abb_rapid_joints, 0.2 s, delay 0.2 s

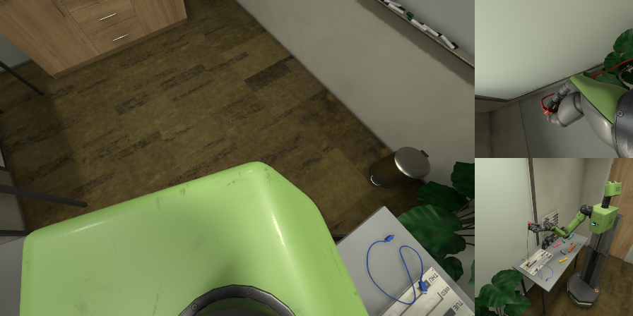R joints 27 17 109 -32 161, 665 -259 647, 66 30 69, 72 -51 -47, 6, tips 15 36 125, 24 57 126, 6 58 126, -10 43 56. Torso joints 932. Base. Head 72 69. Camera 68 52 833, 11 35 -93, 95 -32 0
MoveAbsJ [27.3,17.4,109.2,-31.6,161.0], vmax, fine, tool0;
g_MoveTo 6.5;
Set_thumb [14.8,35.9,124.6];
Set_index [23.9,57.3,126.1];
Set_middle [5.9,57.5,125.5];
Set_ring [-10.0,43.0,55.7];
Set_torso [931.5];
Set_base [0.0,0.0,0.0];
Set_head [71.5,68.7];

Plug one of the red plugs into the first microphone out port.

MoveAbsJ [21.1,10.7,116.0,-30.0,159.7], vmax, fine, tool0;
g_MoveTo 0.0;
Set_thumb [17.7,57.7,116.3];
Set_index [21.5,45.4,121.8];
Set_middle [5.2,47.1,120.2];
Set_ring [-9.9,42.6,56.0];
Set_head [71.4,68.7];
